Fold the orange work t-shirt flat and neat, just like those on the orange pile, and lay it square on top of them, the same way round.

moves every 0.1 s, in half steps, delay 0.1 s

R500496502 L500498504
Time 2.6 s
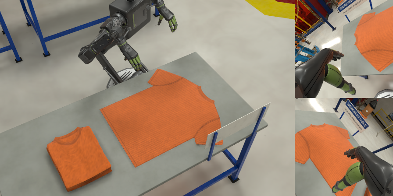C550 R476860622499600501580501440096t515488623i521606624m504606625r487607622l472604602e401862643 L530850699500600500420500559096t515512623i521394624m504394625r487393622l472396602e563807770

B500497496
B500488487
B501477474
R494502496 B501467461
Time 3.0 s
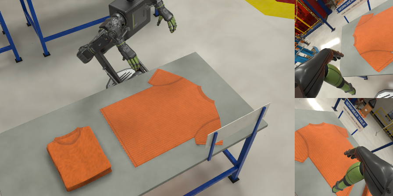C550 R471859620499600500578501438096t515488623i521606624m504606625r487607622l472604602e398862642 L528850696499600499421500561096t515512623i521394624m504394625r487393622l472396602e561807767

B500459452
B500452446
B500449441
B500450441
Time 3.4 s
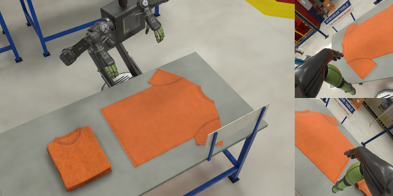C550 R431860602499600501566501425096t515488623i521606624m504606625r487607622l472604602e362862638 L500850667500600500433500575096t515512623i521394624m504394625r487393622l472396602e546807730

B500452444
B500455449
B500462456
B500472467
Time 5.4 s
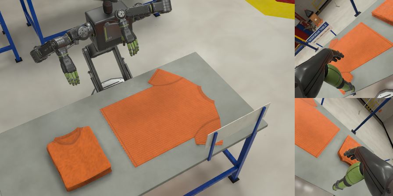C550 R388861593500600501552501415094t515493624i521601625m504603625r488602622l472602604e325860642 L469851645500600500449500586093t515506624i521398625m504398625r488398622l472399604e526808698

R536510493498490500500t500510502i500495501m500498500r500495500l500495502 L544516525500502500500t500498500i500504500m500505500r500505500
R543514489498488498500t500525502i500488502m500494501 L552520526500504500500i500499499m500505500
R549520488500486500500t500502499i500497499m500495500r500495500l500499500 L560526530500504500500t500503499i500498499m500502500r500505500l500504502
R551526488500484500500m500496500l500498501 L567532535500504500500t501481500i500509501m500505500r500503500
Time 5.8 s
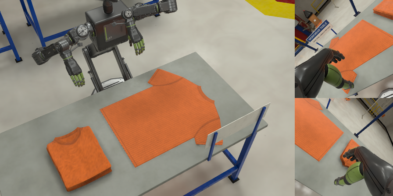C550 R396864591500600501559501420069t515510627i521591627m504597626r488596622l472596606e328861639 L479855650500600500451500587081t515500625i521405626m504403625r488404622l472402605e535812704

R553528490500480500500t500491498i500502499m500496500r500495500l501496502 L571538539500504500500t500499499i500503500m500505500r500505500
R551532490500480500500t500499500i500499500m500499500r500497500 L569542541500504500500t500504499i500502499m500505500r500503500l501503501
R549536490498482500500t500513501i500492501m500496500r500496500l500495502 L565544539500504500500t500500499i500499499r500505500l501504502
R545538491498482500500t500504500i500496500m500496500r500497500l500497501 L559548536500504500500t501481499i500508501m500505500r500503500
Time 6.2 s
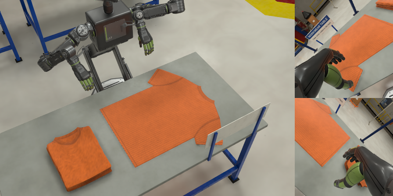C550 R409873588499600501571501430072t515505625i521591626m504593626r488591622l473592608e338869630 L496866659500600500454500589070t515494625i521410625m504409625r488410622l472407608e551824721

R542540493500480498500i500497500m500495500r500495500l500496501 L555550534500504500500t500497500i500505500m500505500r500505500l500505501e537544568
R538542493500480498500t500499499i500498499m500495499 L552552532500506500500m500505500r500503500
R536544493498482500500t500502500i500497500m500495500r500495500l500496500 L548554531t499506500i500501499m500505500r500505500l499502500
R534548496498482500500t500503500i500496500m500495500l500497500 L544558529500504500500t500495499m500501500l499500499
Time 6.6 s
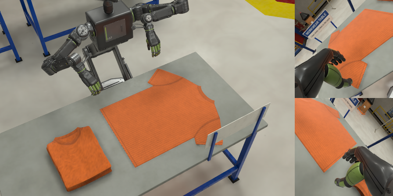C550 R418883586500600500581501442064t515507625i521586625m504586625r488585622l473587609e343875628 L508878666500600500458500591060t515490625i521415625m504415625r488415621l473416611e559835736

R530548496500482500500t500504500i500495500m500495500r500495500l500495500 L540558525500504500500t501483498i500505500m500502500r500503500l499500499
R524550496500482500500m500495500l500497500 L534560524500504500500t500497500i500503500m500502500r500503500l499500498
R522552496498480498500t500504500i500495500m500495500r500495500l500495500 L529562520500504500500t500488498i500511499m500508499r500505500l499502498
R518556497498480498500t500504500i500496500m500496500l500497500 L527562514500504500500t499505501i500504500m500504500l500496498
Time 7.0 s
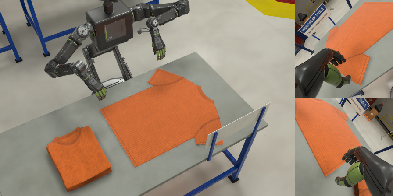C550 R423893585499600501588501452055t515511625i521581625m504581625r488581622l473582609e345879628 L515890670500600500460500592047t516480624i521419625m504417625r488418622l473419611e561843745

R514552499500482500500t500504500 L519544509500504500500t500501500i500501500m500501500l500501499
R508532499500490500500t500502500 L506518506t500507501m500501501
Rt501510498i500494499m500497499 Lm500502500
R498498502t500504500i500497500m500499500
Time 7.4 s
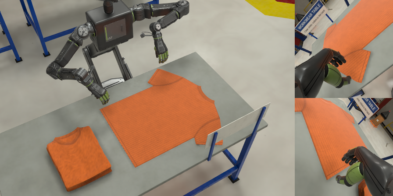C550 R426902584500600500592500462048t515515625i521578625m504577625r488578622l473580609e346884629 L518898672500600500462500593045t515482624i521422625m504421625r488422622l473420609e561849752

Rt500499500i500501500m500501500
hold
Rm500501500
R500496502
R498494504 L500496502
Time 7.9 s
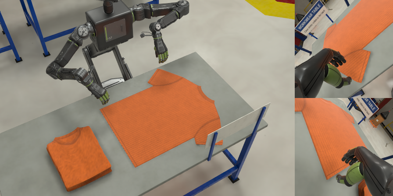C550 R426902584500600500592500462046t515516624i521577625m504578625r488578622l473580609e346884630 L518898672500600500462500593046t515483624i521422625m504423625r488422622l473420609e561849752

hold
hold
R500498502
hold
R500500500t500503500i500499500r500498500l500498500 L500502502t500497500i500501500r500502500l500502500
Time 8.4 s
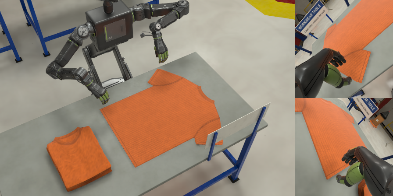C550 R426902584500600500592500462046t515516624i521577625m504578625r488578622l473580609e346884630 L518898672500600500462500593046t515483624i521422625m504423625r488422622l473420609e561849752

R500502500500498500500t500510499i500495500m500498500 L502510502t500491499i500504500m500502500
R502510500t500504500i500498500m500499500r500497500l500497500 L504520502t500496499i500502500m500501500r500503500l500503500
R502518500500496500500t501515497i500492499m500495499 L508532501t501486497i500508499m500505499
R502524498500494500500t500499500i500499500m499500500r500497500l500497500 L510542503500502500500t500501500i500501500m499500500r500504500l500503500
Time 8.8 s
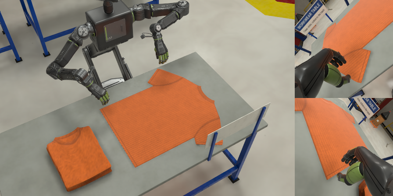C550 R426904584500600500593500463035t515525624i521573625m504575625r488575622l472577609e346885630 L519903672500600500462500593035t516475623i521427625m504425625r488425622l473423609e561851752

R504530498500494500500t500507499i500495500m500497500 L508548503t500492499i500505500m500502500e498514506
R504534498498494500500t499493502i500501501m500498501 L504548506t499506502i500499501m500502501
R502536498498492500500t500503500i500498500m500499500 L502544506500502500500t500497500i500503500m500502500
R502536498500492500500t500494501i500502500m500499500 L500540506t500506501i500499500
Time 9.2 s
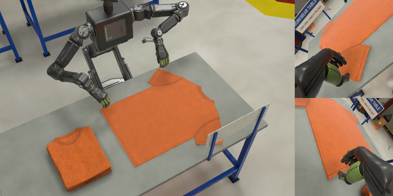C550 R427912583500600500595500469031t515525624i521570625m504573625r488573622l472575609e347888631 L521913672500600501464499593031t515474624i521429625m504427625r488428622l472425609e561854754

R502536498500494500500 L499538508i500499500m500501500
R500536500500494500500 L496536506500502498500
R500530502500494500500 L498530504
R500524502500496500500 L498524504498502500500
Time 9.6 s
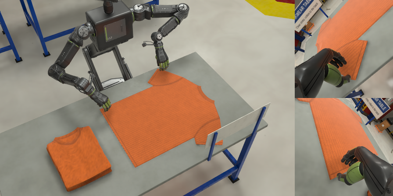C550 R427919582500600500596500473035t515522624i521572625m504572625r488573622l472575609e348890632 L520921673500600501465499594034t515478624i521428625m504428625r488428622l472425609e561857754

R500514502 L498516504
R500506502498498500500 L500508502
hold
R498498500
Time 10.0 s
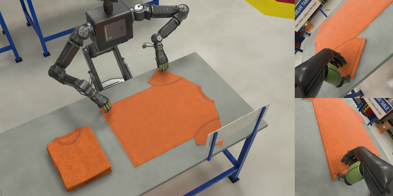C550 R427923582500600500597500475036t515522624i521572625m504572625r488573622l472575609e348891633 L521924673500600500465500594035t515478624i521428625m504428625r488428622l472425609e561859754

hold
hold
R498502504 L500504500
R498508506 L500510500
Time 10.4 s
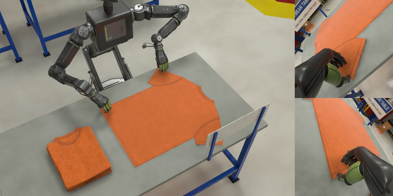C550 R427923582500600500597500475036t515522624i521572625m504572625r488573622l472575609e348891633 L520924673500600500466500594035t515478624i521428625m504428625r488428622l472425609e561859754

R498510506 L502514498
R500510504 L502512498
L502506500
R500500502
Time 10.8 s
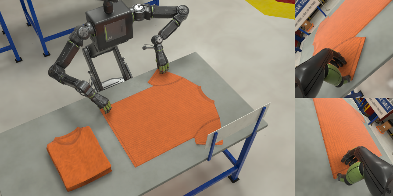C550 R427925583499600500597500475036t515522624i521572625m504572625r488573622l472575609e347892634 L521927673500600500466500594035t515478624i521428625m504428625r488428622l472425609e561860753

hold
hold
R498500502 L498502502
R498504502 L498504502
hold
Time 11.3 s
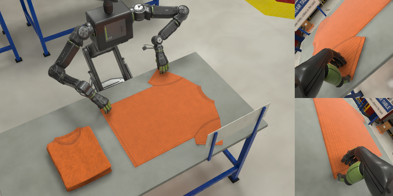C550 R427926583500600500597500475036t515522624i521572625m504572625r488573622l472575609e347892634 L521928673500600500466500594035t515478624i521428625m504428625r488428622l472425609e561860753

L500500502
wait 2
R500500502 L500502502
R500502502 L500506502m500499500
R500502502
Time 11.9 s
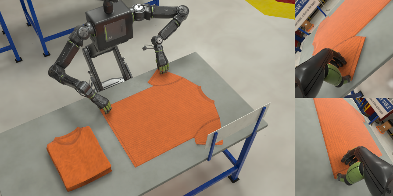C550 R427926583500600500597500475036t515522624i521572625m504572625r488573622l472575609e347892634 L521928673500600500466500594035t515478624i521428625m504428625r488428622l472425609e561861753

Li500499500
Lt500501500
hold
Lm500499501
R500502500
R500506500 Lt499501501
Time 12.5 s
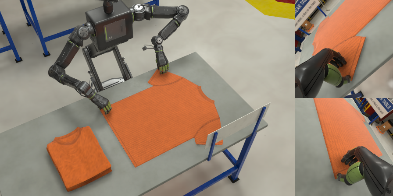C550 R427927583500600500597500475036t515522624i521572625m504572625r488573622l472575609e347892634 L521928673500600500466501594035t515478624i521428625m504428625r488428622l472425609e561861753

Li500499501
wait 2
Li500498500
Lt499501500m500498501
R500500502
R500502502
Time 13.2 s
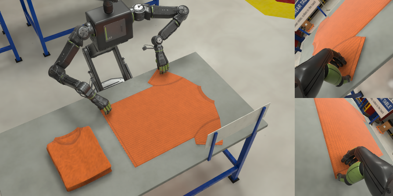C550 R427928583500600500597500475036t515522624i521572625m504572625r488573622l472575609e347893634 L521928673500600500466500594035t515478625i521428625m504428625r488428622l472425609e561861753

R500502500 Lt499502499
hold
hold
hold
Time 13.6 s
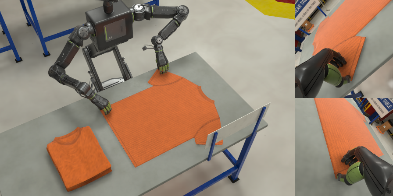C550 R427928583500600500597500475036t515522624i521572625m504572625r488573622l472575609e347893634 L521928673501600499466501594036t515479624i521428625m504428625r488428622l472425609e561861753

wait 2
R502500500t499500500 Lt501499500m500498500
hold
Lt501500500i500499500m500499500r500503500l500504500
Lt501496500i500502500m500502500r500506500l500506500
Lt501491499i500505499m500503500
Lt501489498i500506499m500504499
